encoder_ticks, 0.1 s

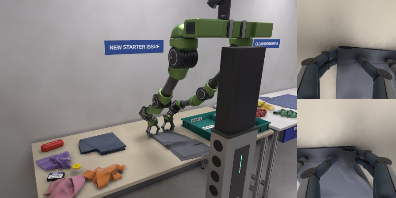R joints -6 32 34 48 -69 77, 604 -78 18, 0 7 -100, 0 -100 -7, 44, tips 0 -31 145, 12 30 146, -12 29 146. L joints -7 32 34 48 -68 77, 605 68 18, 1 -7 -100, 0 -100 7, 43, tips 0 31 145, 12 -29 146, -12 -29 146. Torso joints 788. Base. Camera -804 957 815, 82 -49 -28, -51 -86 0
1978,2408,2437,2592,1264,2919,44,0,-31,145,12,30,146,-12,29,146,1965,2406,2440,2595,1279,2928,43,0,31,145,12,-29,146,-12,-29,146,788,0,0,2048

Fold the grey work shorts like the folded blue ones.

1975,2421,2407,2594,1277,2910,32,0,-21,143,12,22,145,-12,23,145,1962,2417,2415,2597,1290,2920,28,0,18,142,12,-20,144,-12,-20,144,788,0,0,2048
